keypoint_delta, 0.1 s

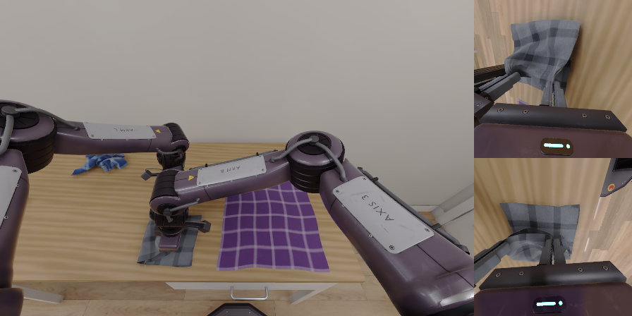R -202 586 214, -24 97 5, 4 6 -100, 4. L -206 584 318, 0 92 -38, -1 38 92, 3. Base. Head 0 45. Camera 1478, 0 71 70, 100 0 0

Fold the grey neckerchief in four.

R507513500518503504519504496 L517514500500502505500499497 B500500500 E500500
